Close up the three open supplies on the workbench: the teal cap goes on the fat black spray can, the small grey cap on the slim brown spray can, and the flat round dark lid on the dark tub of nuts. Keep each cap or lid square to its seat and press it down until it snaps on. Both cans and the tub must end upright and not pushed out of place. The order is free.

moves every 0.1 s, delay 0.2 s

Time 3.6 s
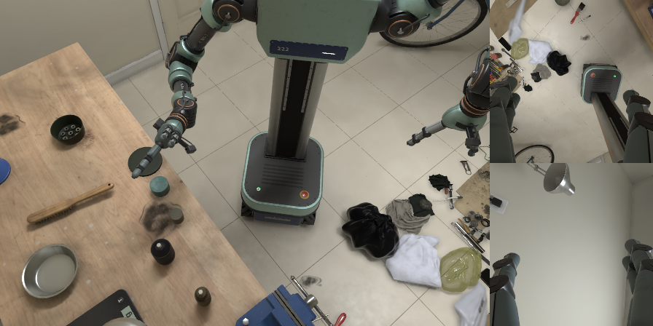C560 R445693368466461414556419515126t500425646i512574647m488574647e455738494 L634701379500600500401500516126t500575645i512426647m488426647e664609445

R459515516484514454500
R465518515481513453500
R471523514479513451500
R479527511479512452500
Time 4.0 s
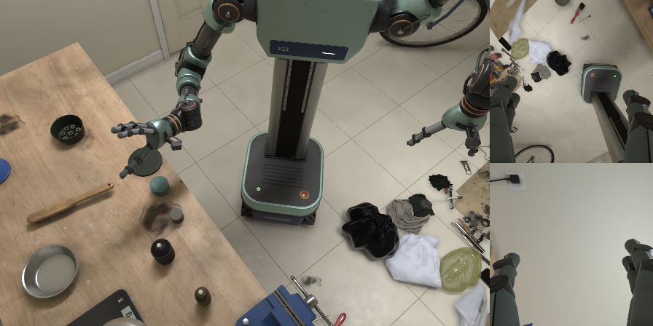C560 R426701375429479433500405530126t500425646i512574647m488574647e462742489 L634701379500600500401500516126t500575645i512426647m488426647e664609445

R488532507480511452500
R497534501485510455500
R505533495490506459500
R511528491496501468500
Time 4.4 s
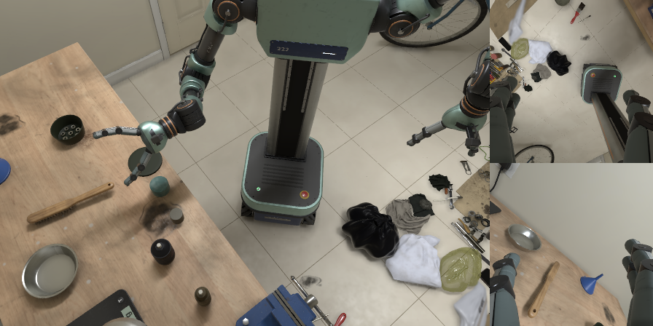C560 R421715378417516447450437559126t500425646i512574647m488574647e465743480 L634701379500600500401500516126t500575645i512426647m488426647e664609445

R514524489500497474500
R515518488503493480500
R516515488505490484500
R516512489505489487500
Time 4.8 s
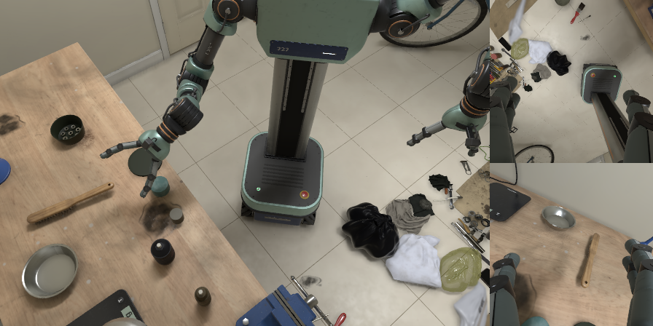C560 R426727373431546444428463558126t500425646i512574647m488574647e462741474 L634701379500600500401500516126t500575645i512426647m488426647e664609445

R516509489505488489500
R516507491505487490500
R516505492505487491500
R516504494505487492500
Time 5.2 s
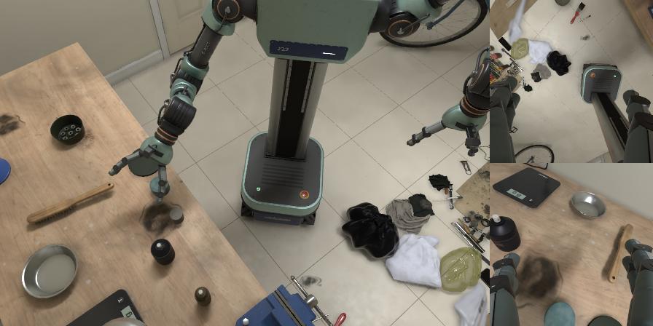C560 R434732368451561438413474542126t500425646i512574647m488574647e457738472 L634701379500600500401500516126t500575645i512426647m488426647e664610446

R516503495504487492500
R515501497503488493500
R514500498503489493500
R513500499503490493500
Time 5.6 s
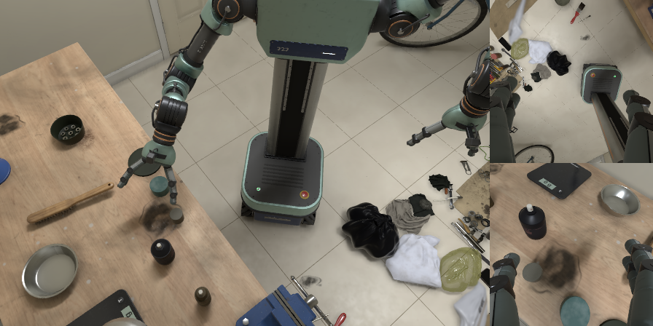C560 R441734365470569434405482524126t500425646i512574647m488574647e452734471 L634701379500600500401500516126t500575645i512426647m488426647e664610446

R513499500503491494500
R512498500502491495500
R511497501502492495500
R510497502502493495500
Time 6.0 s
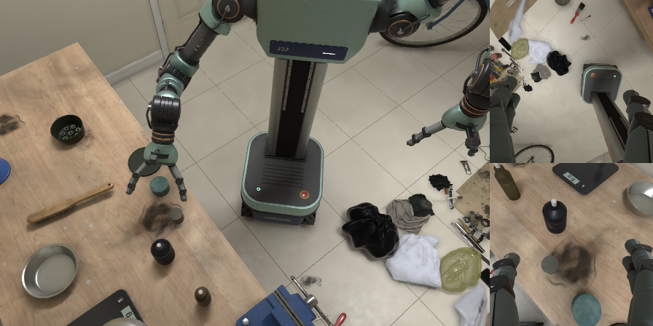C560 R447734364486574434401490510126t500425646i512574647m488574647e449731471 L634701379500600500401500516126t500575645i512426647m488426647e664610446

R508497502501494496500
R508498502501495496500
R507498502501495497500
R505497502501496497500
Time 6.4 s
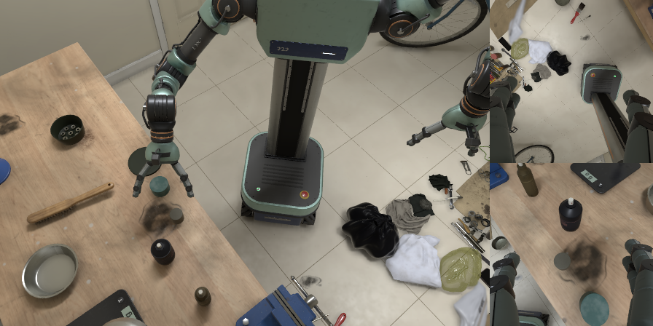C560 R451734365496576435400496501126t500425646i512574647m488574647e446729471 L634701379500600500401500516126t500575645i512426647m488426647e664610446

R504497501500497498500
R503497501500498498500
R503498502500498499500
hold
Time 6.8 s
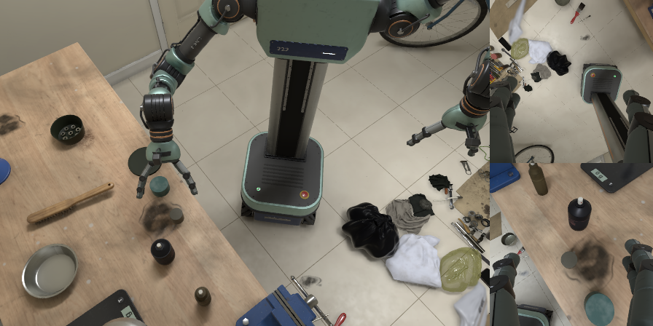C560 R453733365502577436400500496126t500425646i512574647m488574647e445728471 L634701379500600500401500516126t500575645i512426647m488426647e664610446

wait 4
R500498502
hold
hold
hold
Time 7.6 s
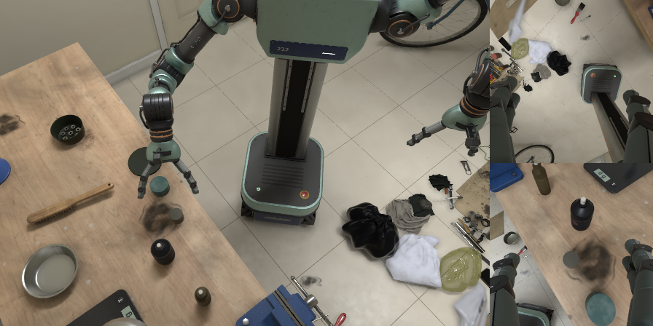C560 R453732365503576436400500495126t500425646i512574647m488574647e444728471 L634701379500600500401500516126t500575645i512426647m488426647e664610446

R500506501t500507500i500494500m500494500
R500514501t500512500i500488500m500488500
R501525502t500511500
R501531502500500499500t500509499i500490499m500490499
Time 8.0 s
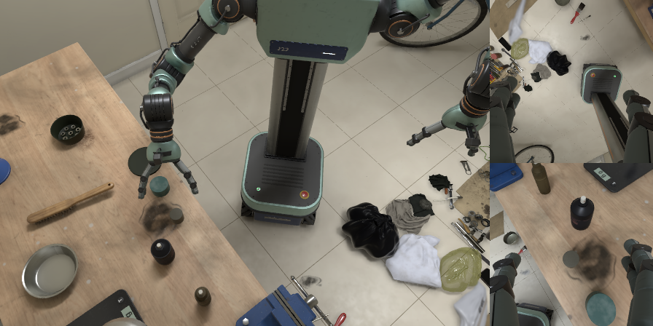C560 R453736365503577436400500495120t500431646i512568647m488568647e445729472 L634701379500600500401500516126t500575645i512426647m488426647e664610446

R500527501t500507500i500489500m500489500
R500519501t500506500i500489500m500489500
R500508501t500506500i500488500m500488500
Rt500506500i500489500m500489500
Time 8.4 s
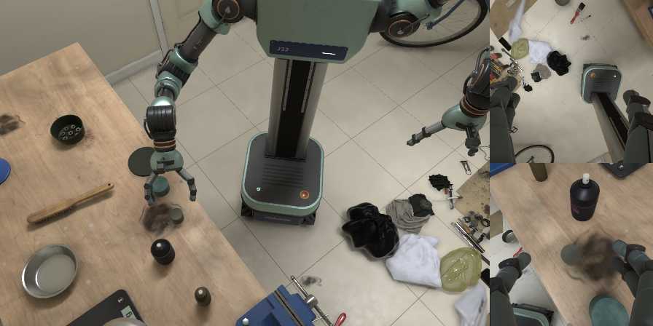C560 R454747365504577436400501495096t500441646i512554647m488554647e449733476 L634701379500600500401500516126t500575645i512426647m488426647e664610446

Rt500507500i500488500m500488500
Rt500508500i500490500m500490500
Rt500509500i500495500m500495500
Rt500509500i500496500m500496500
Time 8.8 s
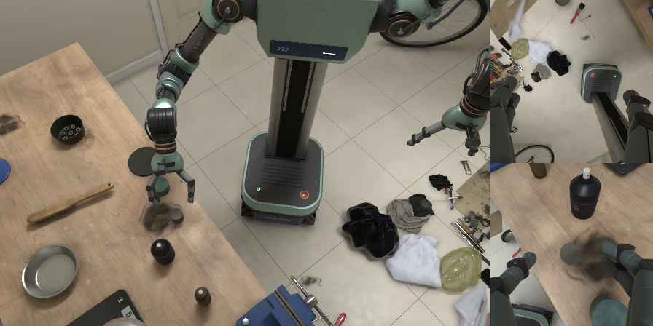C560 R454747365504577436400501495075t500449646i512541647m488541647e449733476 L634701379500600500401500516126t500575645i512426647m488426647e664610445

R500500501t500509500i500495500m500495500
R501504499t500509500
R501510496t500500499i500498500m500498500
R502517492500500501500t500504499i500495499m500495499
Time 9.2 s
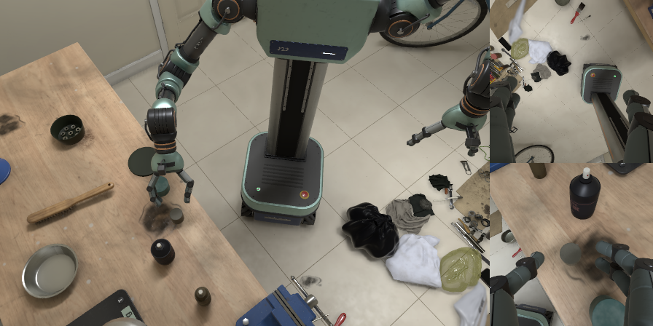C560 R454748365504577436400501495059t500460646i512536647m488536647e450733476 L634701379500600500401500516126t500575645i512426647m488426647e664609445

R502523491t500501500i500499500m500499500
R502524494t500506500i500497500m500497500
R500523498t500503500i500500501m500500501
R500519501i500498500m500498500
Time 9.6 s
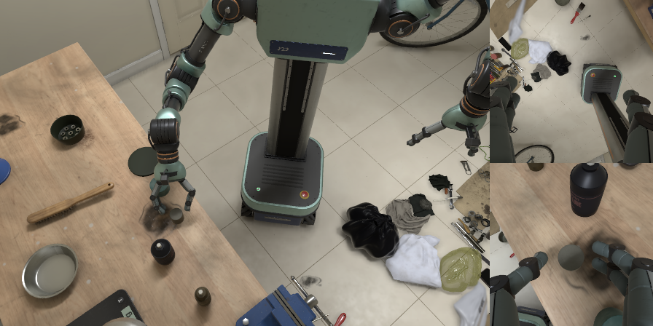C560 R454758361503577436400500495054t500463645i512534647m488534647e456738474 L634701379500600500401500516126t500575645i512426647m488426647e664609445

R500513502t500501500i500501500m500501500
R500506501
Ri500501500m500501500
L500500501
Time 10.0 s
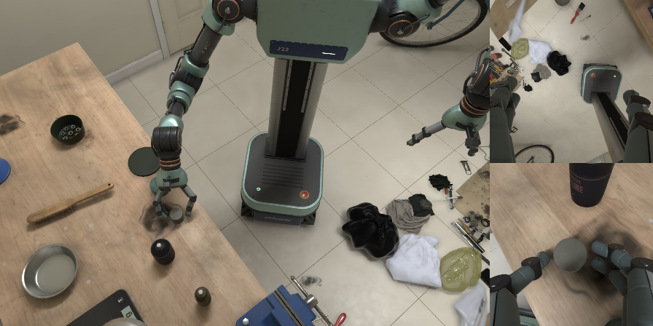C560 R454764361503577436400500495051t500465645i512533647m488533647e459739475 L634701379500600500401500516126t500575645i512426647m488426647e664610446

R500499501t500504500i500496500m500496500
Rt500505500i500495500m500495500
Ri500495500m500495500
Rt500505500i500495500m500495500
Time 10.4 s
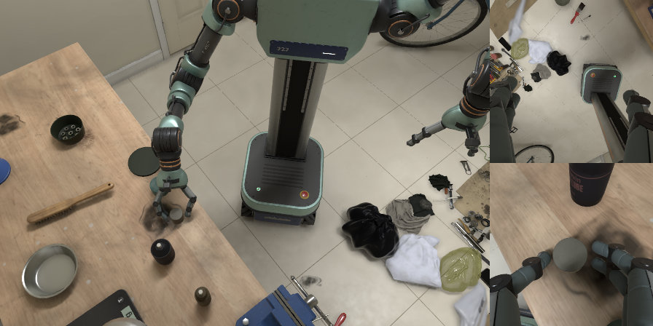C560 R454764361503577436400500495047t500468645i512531647m488531647e459739475 L634701379500600500401500516126t500575645i512426647m488426647e664609445

Rt500505500i500495500m500495500
Rt500505500i500495500m500495500
Rt500505500i500495500m500495500
Rt500499500i500499500m500495500
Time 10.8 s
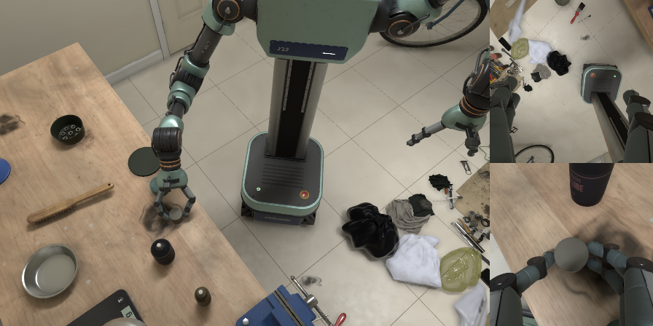C560 R454764361503577436400500495036t500473645i512526647m488526647e459739475 L634701379500600500401500516126t500575645i512426647m488426647e664609445

Rt500502499i500498499m500498499
Rt500505499i500496499m500497499
Rt500508498i500496499
Rm500497499
Ri500495499m500496499
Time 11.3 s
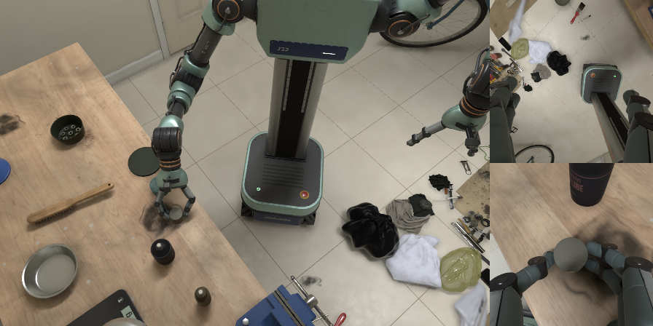C560 R454764361503577436400500495034t500473645i512525647m488524647e459739475 L634701379500600500401500516126t500575645i512426647m488426647e664609445

Rt500505499
hold
R500498501
R500493501
R500486500
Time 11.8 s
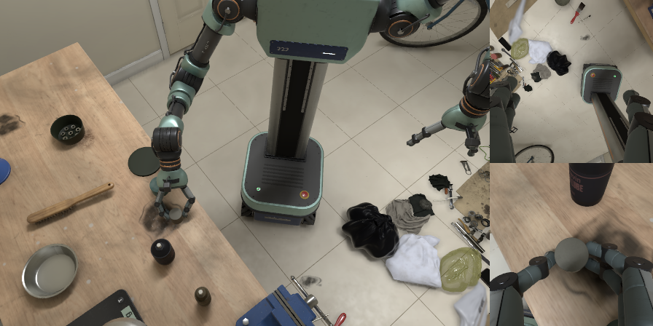C560 R454764361503577436400500495033t500474645i512525647m488524647e459739475 L634701379500600500401500516126t500575645i512426647m488426647e664609445

R502474496
R505464490
R509463479500501500500
R513468467
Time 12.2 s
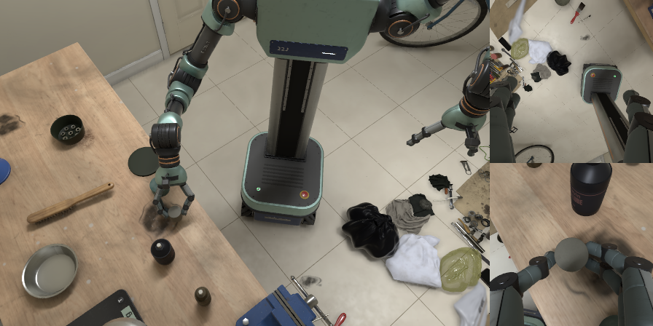C560 R455754359503577436400500495033t500474645i512525647m488524647e458738471 L634701379500600500401500516126t500575645i512426647m488426647e664609445

R517474458500501500500
R519480455500501500500
R520482456500501500500
R519483457499502500500
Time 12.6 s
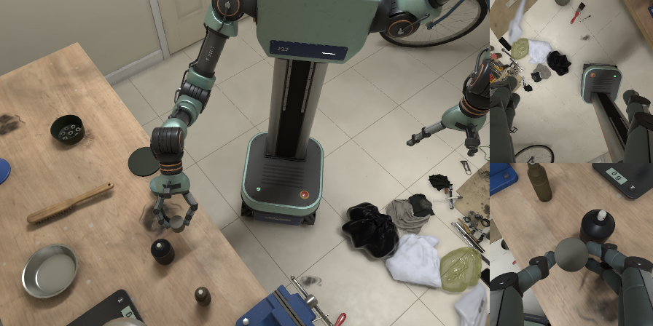C560 R461743342502577436400500497033t500474645i512525647m488524647e470736449 L634701379500600500401500516126t500575645i512426647m488426647e664609445

R517483459
R515485464
R511489474
R507493484500501500500
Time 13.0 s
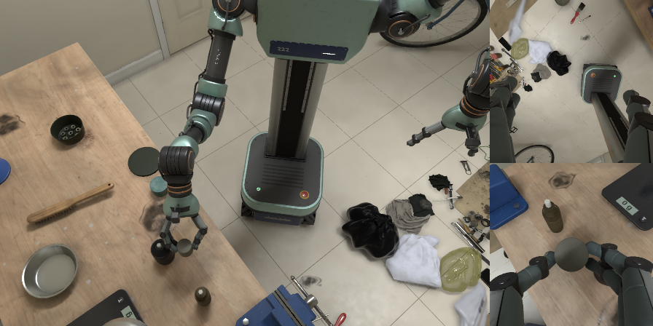C560 R468737324501577436400500498033t500474645i512525647m488524647e481727432 L634701379500600500401500516126t500575645i512426647m488426647e664610446

R502496494
hold
R499499502499500500500
hold
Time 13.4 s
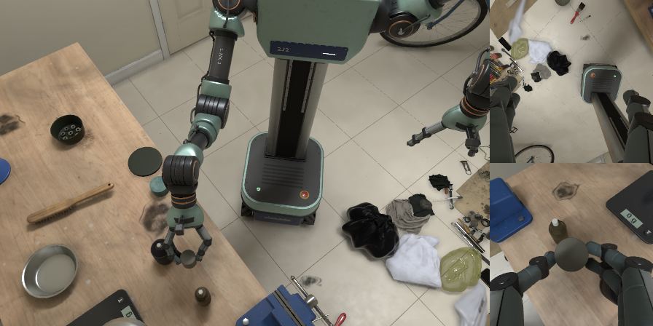C560 R470735319501577436400500499033t500474645i512525647m488524647e483723428 L634701379500600500401500516126t500575645i512426647m488426647e664610446

R500500500
R502500495
R505500488
R510501479
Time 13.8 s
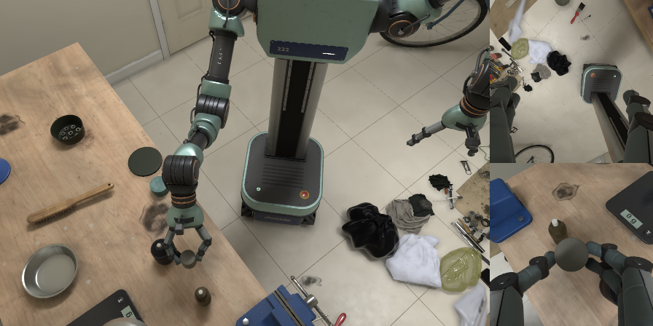C560 R470735318501576435400500499033t500474645i512525647m488524647e483723428 L634701379500600500401500516126t500575645i512426647m488426647e664610446

R513501471
R515502468
R513504471
R509512481
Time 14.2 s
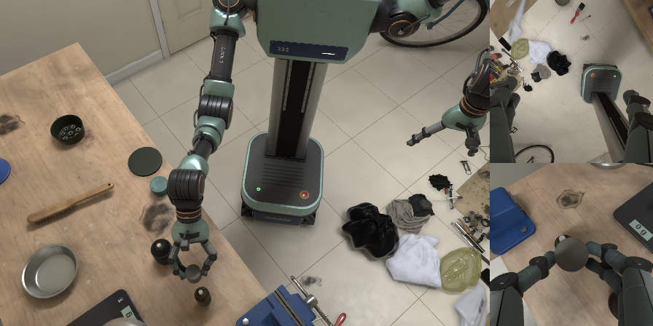C560 R475736307501577436400500499033t500474645i512525647m488524647e487714420 L634701379500600500401500516126t500575645i512426647m488426647e664610446

R504519491
R501519498
R499513501
R499510502
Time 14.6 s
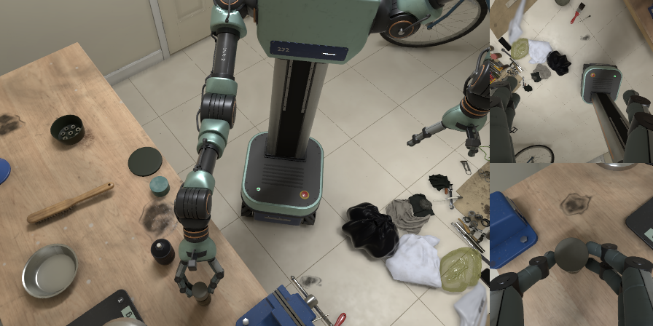C560 R478743300501576436400500499034t500474645i512525647m488524647e489709417 L634701379500600500401500516126t500575645i512426647m488426647e664610446

R499507502
R500504502
hold
hold
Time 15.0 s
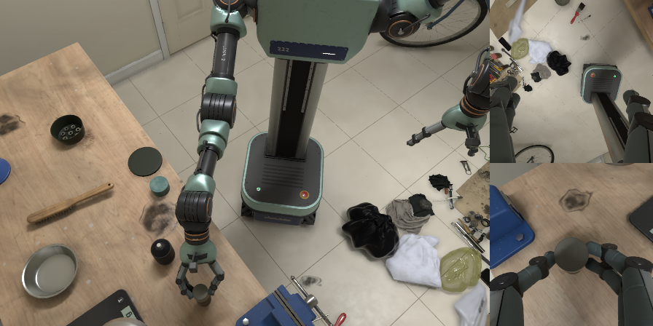C560 R478746300501576435400500499034t500474645i512525647m488524646e489710417 L634701379500600500401500516126t500575645i512426647m488426647e664610446

R499504501t500508498i500494499m500495499
Rt500515495i500489497m500489497
R499507502t500522492i500483495m500483495
R499511502t500523491i500482494
R499515502m500483495
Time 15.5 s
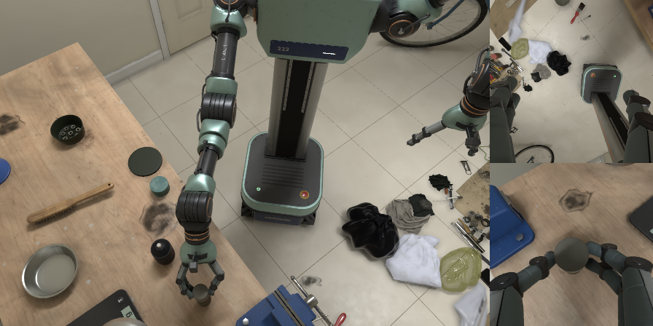C560 R478746300501576435400500499032t500475645i512524646m488524646e489710417 L634701379500600500401500516126t500575645i512426647m488426647e664610446

R499518502
R499521502
R499525502
hold
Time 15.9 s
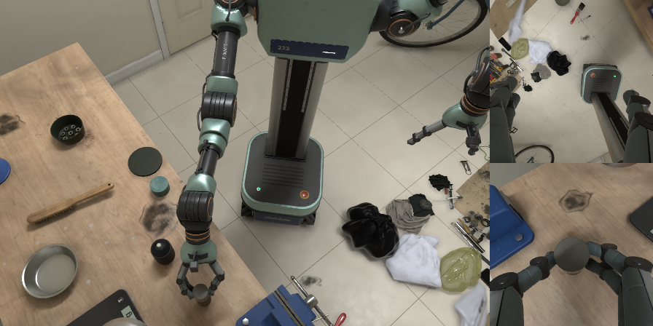C560 R478747300500575433400499499031t500476644i512524646m488524646e489710417 L634701380500600500401500516126t500575645i512426647m488426647e663609445

hold
R499518503
hold
R499517503
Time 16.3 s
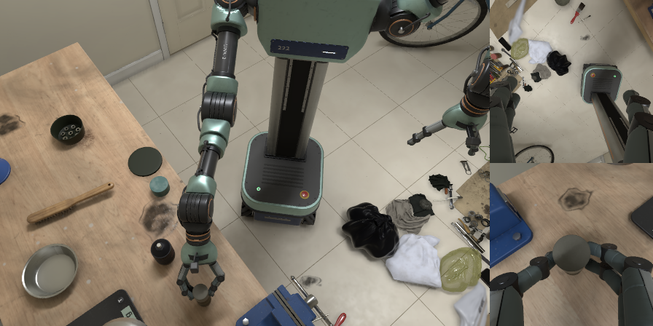C560 R478749300500575434400499499031t500475644i512524646m488523645e489710417 L634701380500600500401500516126t500575645i512426647m488426647e663609445

R499511503
R499505502
R499498502
R499492502
R499489502
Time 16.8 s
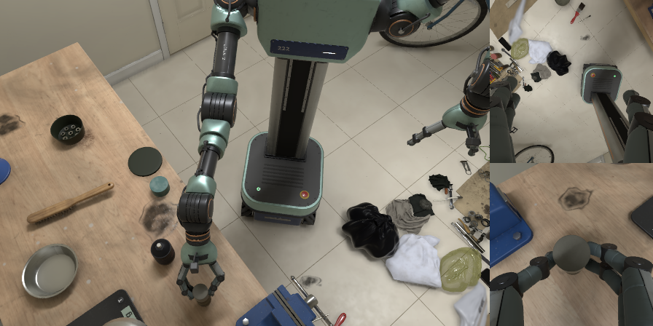C560 R478748300500576435400500499031t500475645i512524646m488523646e489710417 L634701379500600500401500516126t500575645i512426647m488426647e663609445

R500487502
R500492503
hold
hold
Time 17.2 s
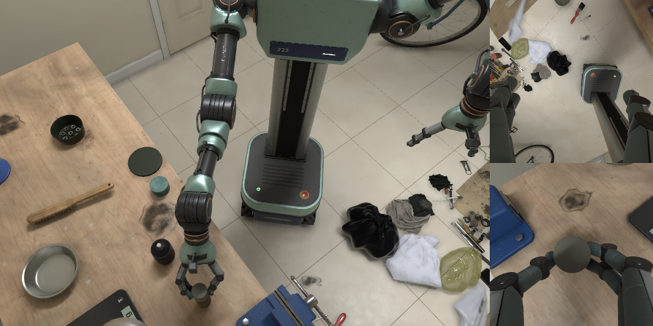C560 R478745300501576436400500499031t500476644i512524646m488523646e489710417 L634701379500600500401500516126t500575645i512426647m488426647e664610446

hold
hold
hold
R499497502
